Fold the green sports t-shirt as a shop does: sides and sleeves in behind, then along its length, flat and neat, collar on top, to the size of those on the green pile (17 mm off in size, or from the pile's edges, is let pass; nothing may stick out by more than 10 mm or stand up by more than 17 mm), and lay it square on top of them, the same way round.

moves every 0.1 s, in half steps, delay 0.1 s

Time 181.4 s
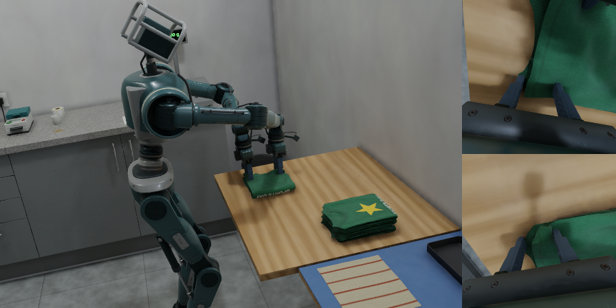C522 R527733751497599487522488403049e508649693 L496734744507599490521489403051e474663821

R498506500 L502508500
R500506500 L500508500
R500506498 L500508498500502500497
R500506498500500500497
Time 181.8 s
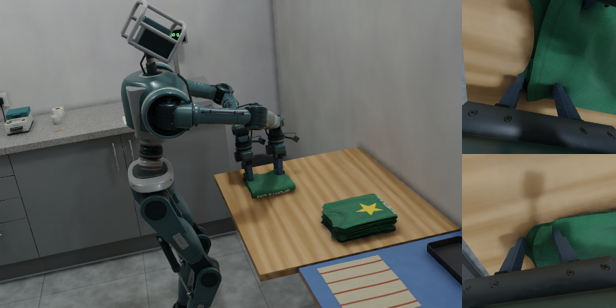C522 R527734751498599487522488403049e508650693 L496735744507599490521489403051e474663821

R502506496498500500505 L500506498498500500495
L500506496
R500506496498500500497 L500508494496500500490
L500508496496500500496
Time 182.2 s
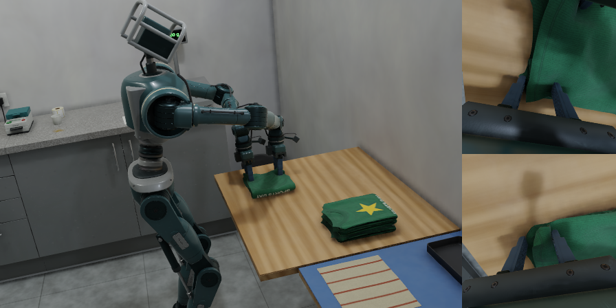C522 R527735750498599485522486403041e507650693 L496735743508599488521487403041e474664821

R502506496498500500497 L500506498498500500497
R502506494496500500500 L500508496498500500500
R500506494496500500496 L502508496496500500497
R502506494496500498500 L500506496496500500500
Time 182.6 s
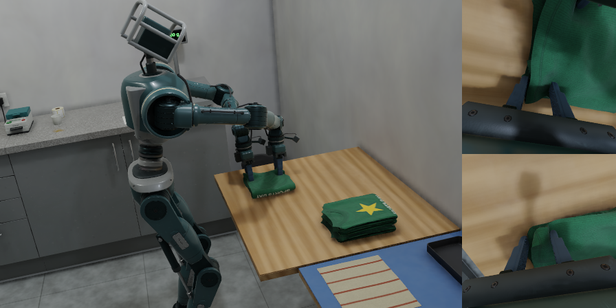C522 R527735749498598483522483404035e507650694 L496735742508599486521485403037e473664821

R502506496496498498496 L500506496496500500496
R502508494496498500500 L502508496494502500500
R502508494496500500497 L500508496494502498496
R502506494494500500500 L500508496494500498500
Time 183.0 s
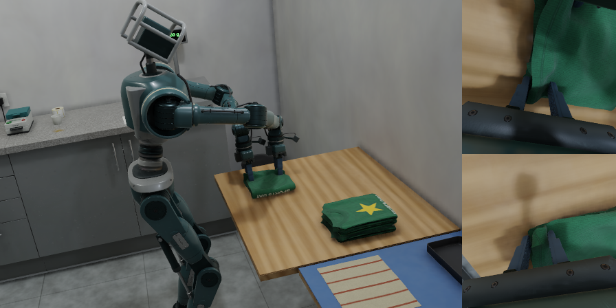C522 R527735749499598480522481404028e507649695 L497735741509598483520482404030e473665822

R502506494494500498496 L500508496494500500496
R502506494 L500508496494500500500
R500506494498500500496 L500506496496500500495
R502506494 L500506494
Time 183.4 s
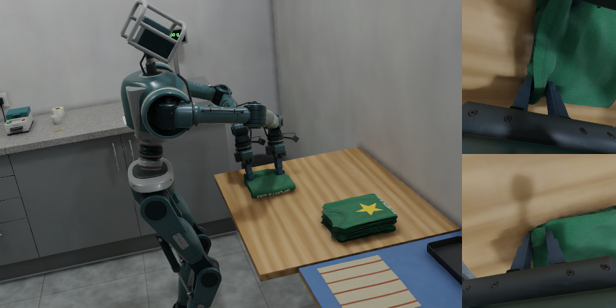C522 R527735748500597477522478405022e507649696 L497735741510597479520478405022e472665823

R502506494500500500496 L502506494500500502496
hold
R502506494500500502496 L500506496500500500495
R502506494500500502500 L500506496
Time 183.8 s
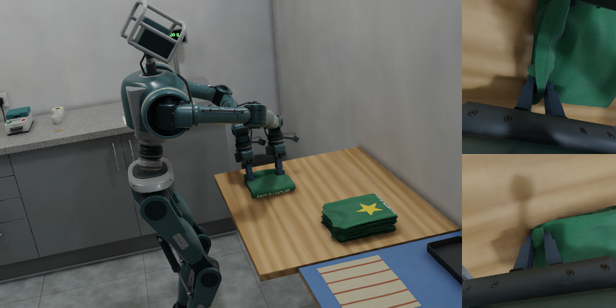C522 R527734747501597477522477405016e507649696 L497734740510597479520478405016e472665823

R500506494500500500495 L500508496500500502495
R502506494 L502508496
R502508494500500500494 L502508496500500500494
hold
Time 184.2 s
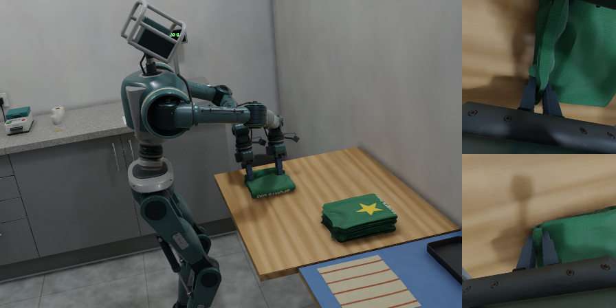C522 R528734747501597477522477405010e507649695 L497734739510597479520477405010e472666822

R500508496502500502495 L500508500502500502495
R500508498500500502495 L500508502502498502495
hold
hold
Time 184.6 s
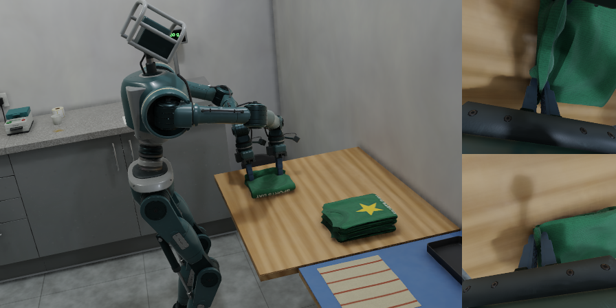C522 R528734746500597477522477405009e507649694 L497734738510597479520477405008e473666822

L498510502
hold
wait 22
R500504498502500502500 L500506502
R500498498 L500500502502500502500
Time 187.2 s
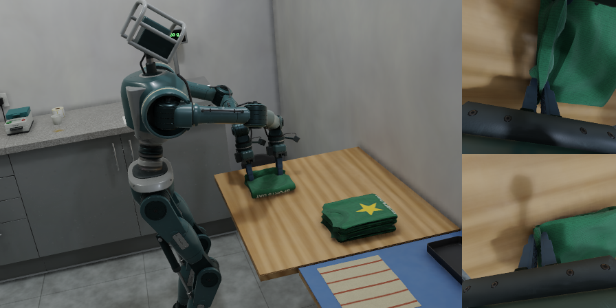C522 R528734746500597477522477405009e507649695 L497734738510597479520477405008e473666822

R500490496504500502500 L500492500504500502500
R500482496504500502500 L500484498506500502500
R500474494504500502500 L500476496506500502500
R502470494504500502500 L502470496504500502500
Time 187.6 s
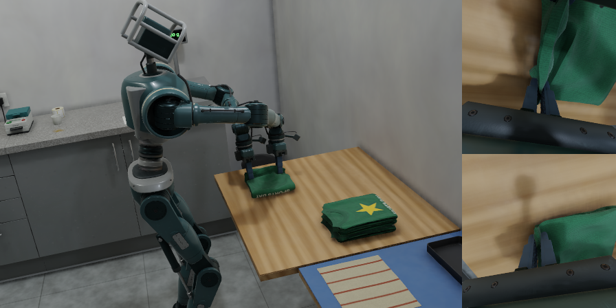C522 R528730745499598480523481405008e508646691 L497730738509598482520481404007e474664820

R502468496506500502500 L502468496504500502500
R502470496506500502500 L502470496506500502500
R502472496506500502500 L500472496506500502500
R500476498504500502500 L500476496
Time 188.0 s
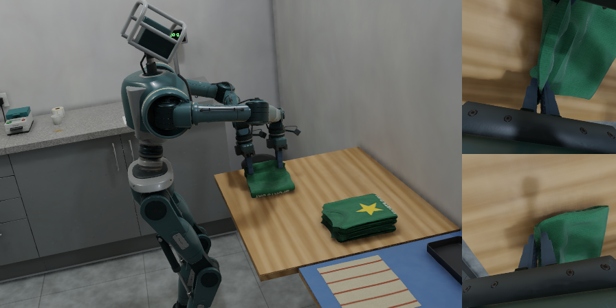C522 R528724744498599484523485404008e509643687 L498724737508599486521484403007e476661818

R500482498 L500482498502500500500
R502488498502500500500 L502488498502500500500
hold
hold
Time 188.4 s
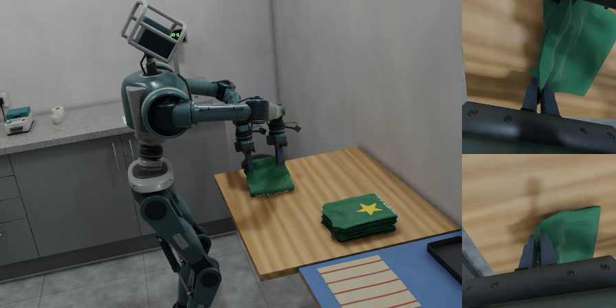C522 R528721744498599486523487404008e509641684 L498721737508599487521486403007e477659817

hold
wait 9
R500496500 L500496500
R500492500 L500492500502500500500
R502486496502502500500 L502486498
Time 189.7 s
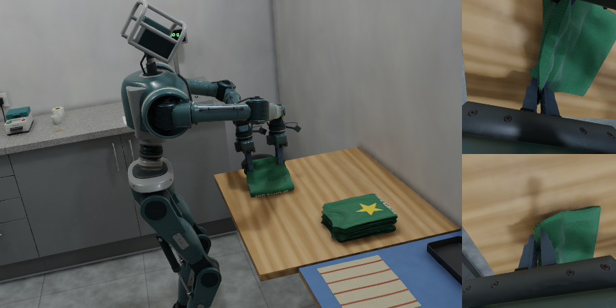C522 R528720744498599486523487404008e509641684 L498721736508599487521486403007e477658817

R502480494 L502480494502502500500
R504474492502502502500 L502474494502502502500
R504470492502502502500 L504470494502502502500e509476489
R506466492502502502500 L506468494504502500500
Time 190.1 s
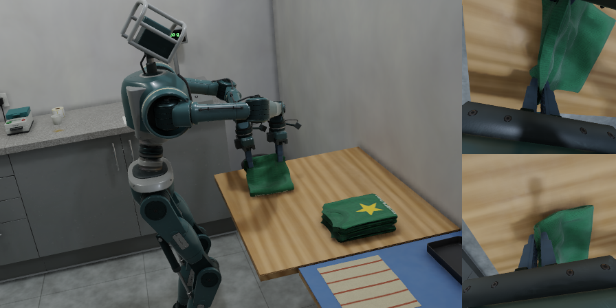C522 R529715743497599487522488403008e510638681 L498716735507599489520488403007e479655815

R505464490504502500500 L506464494504502500500
R505460490504502500500 L504460492504502502500
R505458490504504502500 L506458492504502502500
R505458490504504502500 L506456492504504500500
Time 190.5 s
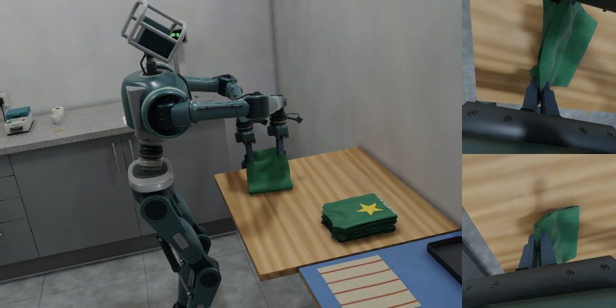C522 R530708741497599490521491403008e510635677 L499709734506599492519490402007e480651813

R505458488504504502500 L504456494506504500500
R505458488504504502500 L506458494506504502500
R505458490504504500500 L506458492504504502500
R506460492504504500500 L506460494504504500500
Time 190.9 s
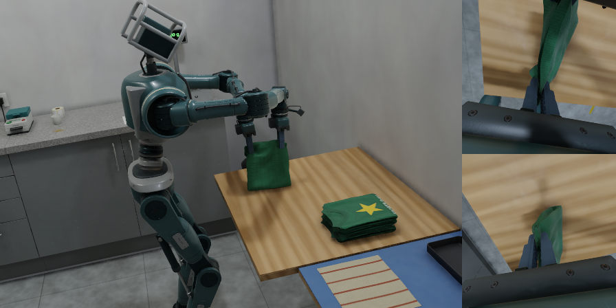C522 R531698738495600494517495402008e509629671 L500698732505600495516495401007e482644809

R506462492506504502500 L506462496506504500500
R506466492506504502500 L506468496506504502500
R506472492504504500500 L506470498504504502500
R506476494504504500500 L504476500504504500500
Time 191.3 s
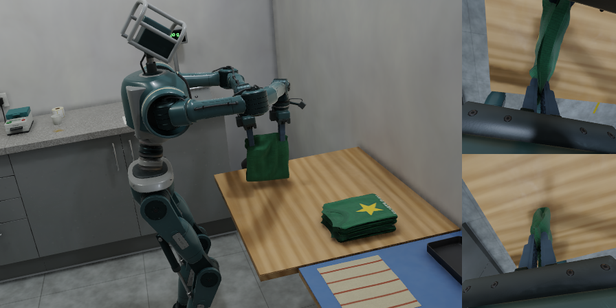C522 R532691736495600497515498401008e508627668 L501691731505600499513498401007e483641806

R506480498504506502500 L504480502504504500500
R506484498504506502500 L504484502504506500500
R506488498504506500500 L506488506504506500500
R508488500504508500500 L508488508506508500500
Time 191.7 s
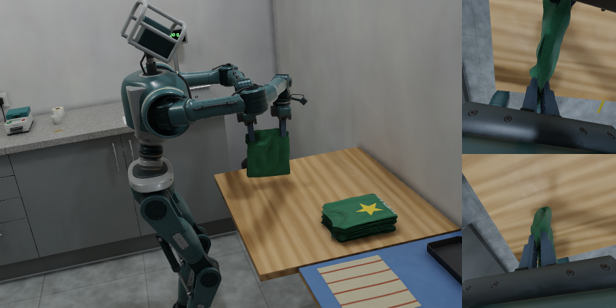C522 R533686735494600500512501401008e508626666 L502686731505600501510501401007e484638805

R510488499504510500500 L509488510506510502500
R512488499504512500500 L511488511504512502500
R512490501506514500500 L513490513504512500500
R512490501506516500500 L513490517506514500500
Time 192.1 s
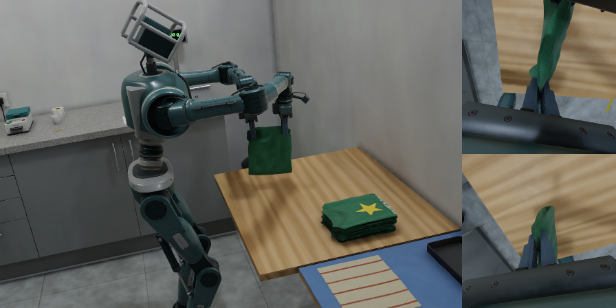C522 R535684735494600504505504400008e507625665 L504684733504600504503504400007e484636804

R514490501506516500500 L515490519506516500500
R516490501506518500500 L517490519506518500500
R516490501504518500500 L517490521506518500500e498484508
R516490501504520500500 L519490523506520498500e497482514
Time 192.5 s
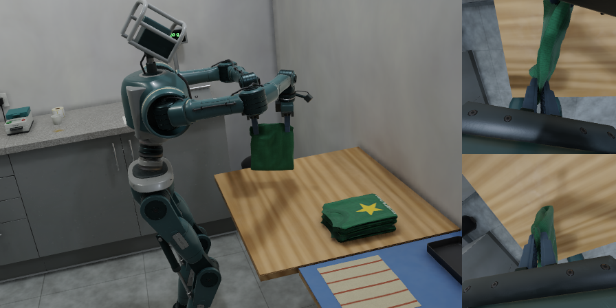C522 R538681736495599509492508401008e507625664 L508681737505600508492508401007e484634806

R516490501506522500500 L521490523504520498500
R518490501506522500500 L521490523506522500500
R518490503506522498500e498492496 L523488525506522500500
R518492503506524498500e498488498 L523490527506522498500
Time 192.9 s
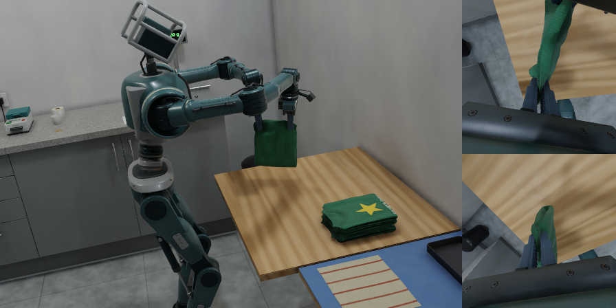C522 R542679736497599513477512403008e507625663 L512679742508599511477512403007e483631808

R518492503504524498500e498492498 L525492527506524498500
R518490503504524498500 L527492527506524498500
R516490503506524498500 L530492528506524498500
R516492505506526498500 L528492529504526498500
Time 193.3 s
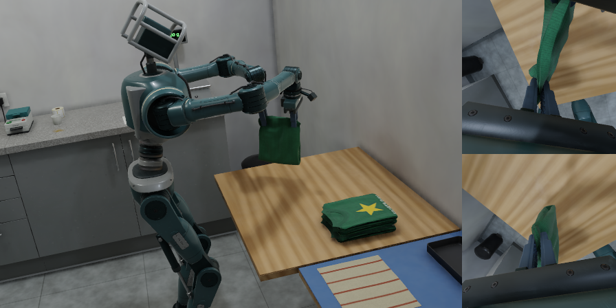C522 R546677736501599517461516409008e506623663 L518677748511599513461516409007e482629811

R516492505504526498500 L527492527504526498500
R516494505504526498500 L532492528506524496500
R516494505504526496500 L532492528506526496500
R516492505504526496500 L531492526504526498500
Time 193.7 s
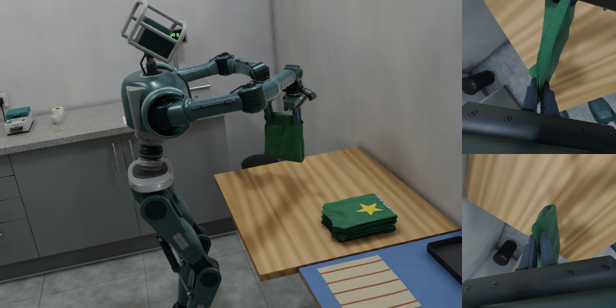C522 R549675738506598520445520419008e506622663 L524676754516598514445521419007e482628814

R514492505504526496500 L531492526504526496500
R514494507504524496500 L531492526504524496500
R514494507504524496500 L531494524504524496500
R514494507504526496500 L531494524504524496500
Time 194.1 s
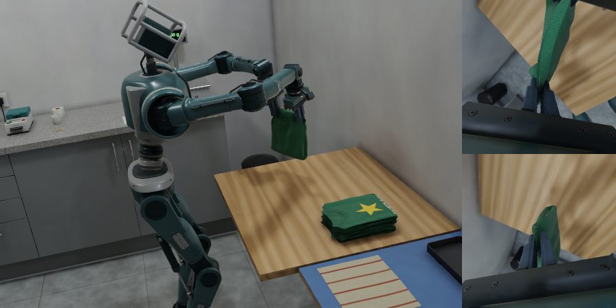C522 R553674739513597520431524431008e506621664 L531674760521597514431524431007e480627817

R512494507504524496500 L531494524504524496500
R510494507504522496500 L531494522502524496500
R510494507504522498500 L531496520502524498500
R510496507502522498500 L529496518504522498500
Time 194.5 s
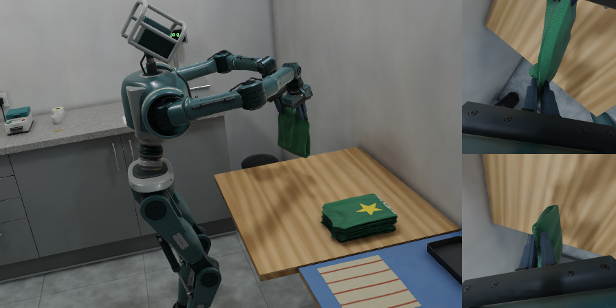C522 R555673740520596520421528445008e506620665 L538673765526596511421528445007e479627820

R510496507502522496500 L529496518502520496500
R508496508502520496500 L527494519502520496500e495492510
R508494508502520496500 L525496517502520496500
R508496508502518498500 L525496515502518496500
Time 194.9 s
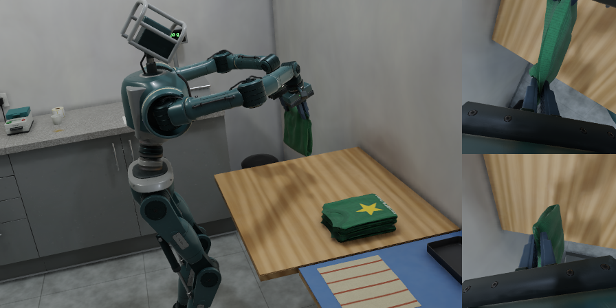C522 R558672742525595518413531460008e507619668 L545671770530595508413531461007e479626822

R506496508502516498500 L523496515502516496500
R506498508500516496500 L521496513502514498500
R506496506500514496500 L519498511500514498500
R504498506502512498500 L517498509500512498500
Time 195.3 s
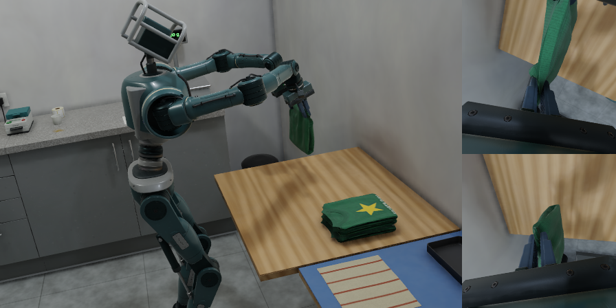C522 R559671744529594515410533470008e507618670 L550671773533594506411533470007e478626823

R504498506502510500500 L515498509502510498500
R504498504500508500500 L510498507502508498500
R502500502500508498500 L508498506500508498500
R502500502500506498500 L506498504
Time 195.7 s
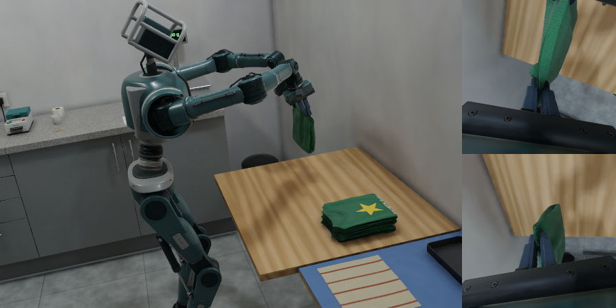C522 R560670745531594514409533477008e507617672 L553670775534594504409534477007e478627823

L504500502
L502500500500502500500
hold
L500500500
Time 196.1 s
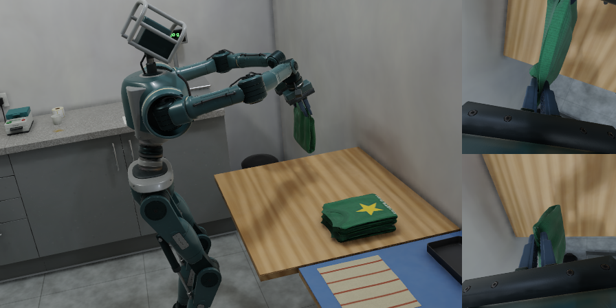C522 R561671745532594513408534479008e507617672 L554670775535594502409535479007e478627824

hold
hold
hold
hold
R500500500500502500500
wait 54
B500499500
B500497500
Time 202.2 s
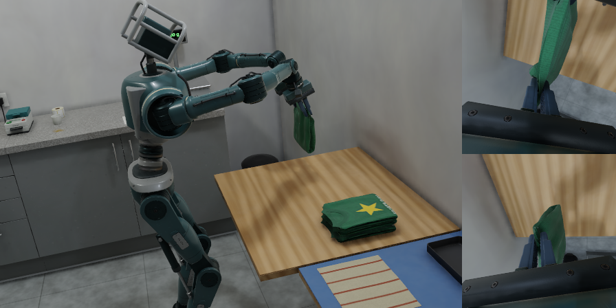C522 R560671745532594513408534479008e507617672 L554670775535594502409535479007e478627824

B500494500
B500491500
B500488500
B500485500
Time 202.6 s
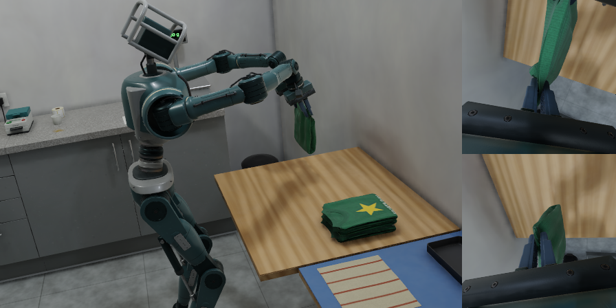C522 R561671743532594513408534479008e508617670 L554670773535594502409535479007e479627821

B500483500
B500481499
B500478499
B500476500
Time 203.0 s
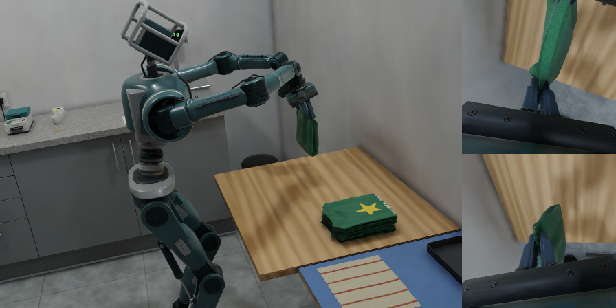C522 R563671736532594513408534480008e509617663 L556670766535594502409535479007e480627814

B500474500
B500472500
B500470500
B500469499
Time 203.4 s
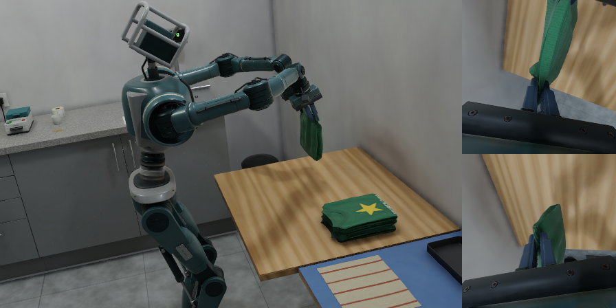C522 R565671725532594513408534480008e512617652 L558670754535594502409535479007e483627803

B500467499
B500466500
B500465500
B500463499
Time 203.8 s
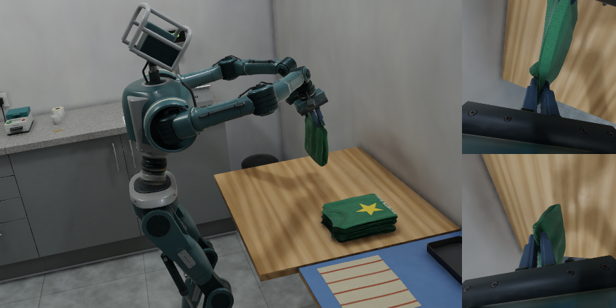C522 R568671710532594513408534480008e515617638 L562670740535594502409535479007e486627789

B500462499
B500461500
B500461500
B500461499
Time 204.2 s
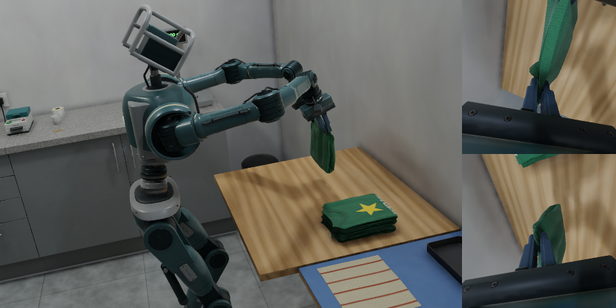C522 R572671694532594513408534480008e518617621 L565670724535594502408535479007e490627773

B500461499
B500461500
B500460500
B500461499
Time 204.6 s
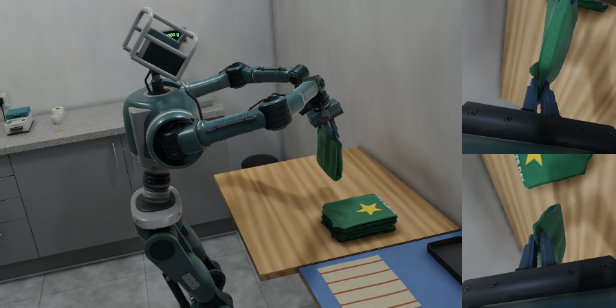C522 R576671677532594512408534480008e522617604 L569670706535594502408535479007e494627756

B500462499
B500463500
B500463500
B500464499
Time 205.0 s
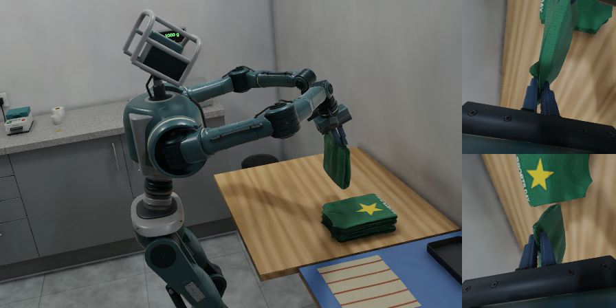C522 R579671660532594512408534480008e525617588 L573670690535594502408535480007e497627739

B500465499
B500467500
B500469500
B500471500
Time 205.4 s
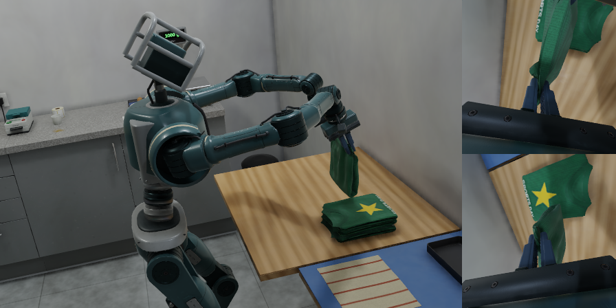C522 R582671645532594512408534480008e528617572 L576670674535594502408535480007e501627724

B500473500
B500475499
B500477499
B500479500
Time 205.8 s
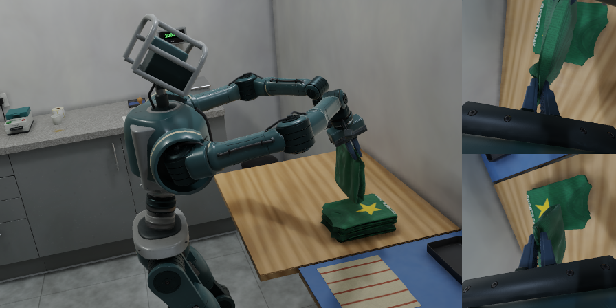C522 R585671633532594512408534480008e531617560 L579670662535594502408535480007e504627712

B500481500
B500484500
B500487500
B500489500
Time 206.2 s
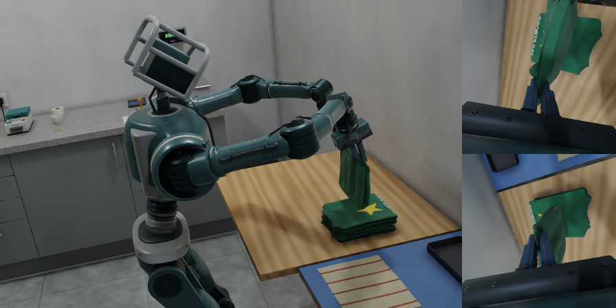C522 R587671624532594512408534480008e533617552 L580670654535594502408535480007e505627704

B500491500
B500494500
hold
hold
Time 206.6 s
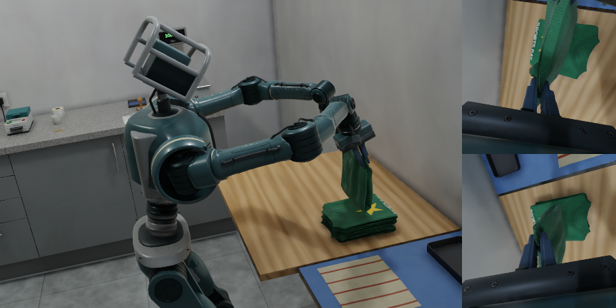C522 R588671620532594512408534480008e533617548 L581670650535594502408535480007e506627700

hold
hold
hold
hold
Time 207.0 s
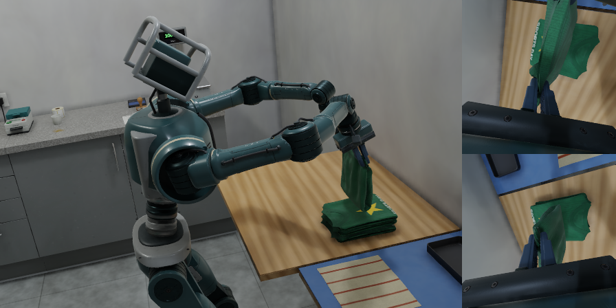C522 R588671621532594512408534480008e533617548 L581670650535594502408535480007e506627700

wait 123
R504500502 L504500502
R508502502500500498500 L508502502500500498500
R514504503502500496500 L514504503502500496500
R522506505502502494500 L520506505502500494500
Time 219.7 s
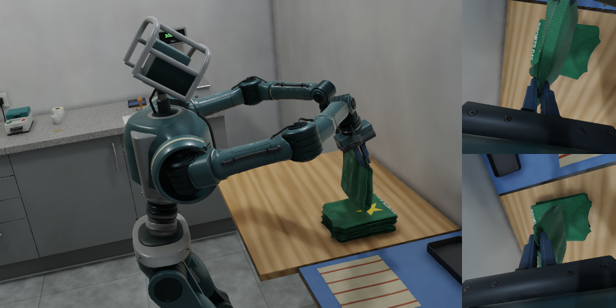C522 R589671621533594512408535480008e534618549 L583671651536593502409535480007e506627699

R528506506502502492500 L526506507502502494500
R532508508502500492500 L532508508502502492500
R537508510502500492500 L537508510503500490500
R538508508501500490500 L539508510503500490500
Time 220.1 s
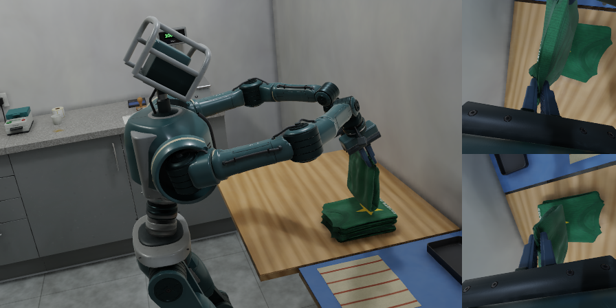C522 R594672622537592513410539481008e534619551 L588672652540592503410539480007e507629698

R541510510503500488500 L539510510503500490500
R541510510503500488500 L539510510503500490500
R541510510503500490500 L541510512503500488500
R539508510501500490500 L541508510501500488500
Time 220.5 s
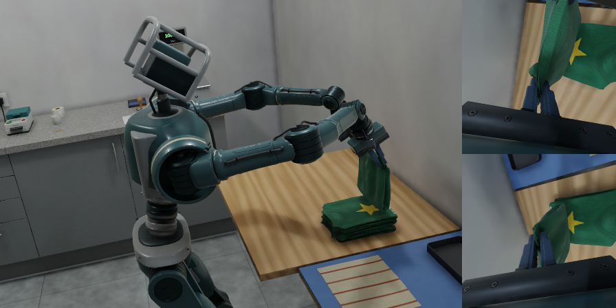C522 R603674624544588515413546481008e535622555 L596674654546589505413546481007e508631694

R537508510501500490500 L537508510501502490500
R534508508501500490500 L532508508502502492500
R530506506502500492500 L528506506504500492500
R524504505502500494500 L524504507
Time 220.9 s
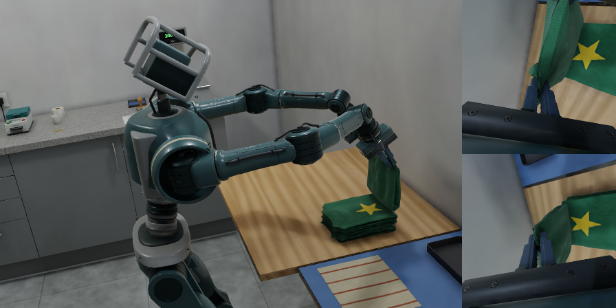C522 R612676627551585516417553481008e536626561 L605676656553585506417553482007e510633689

R516504505502500494500 L516504505502500496500
R510502501 L510502503500500496500
R504500502
hold
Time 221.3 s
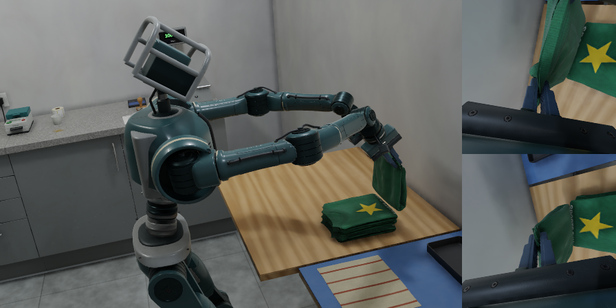C522 R615677627553583517419556481008e536627563 L608677657555583507419555482007e510634687

hold
L500500500
hold
hold
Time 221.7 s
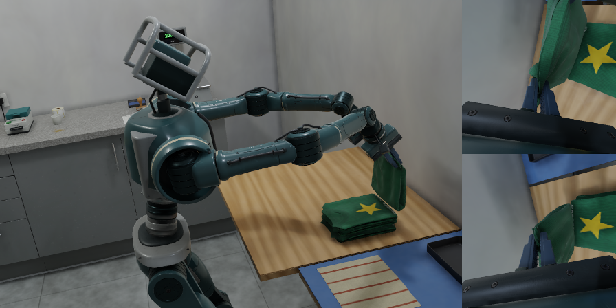C522 R615677628553583517419556481008e536627563 L608677657555583507419556482007e510634687

hold
hold
hold
hold
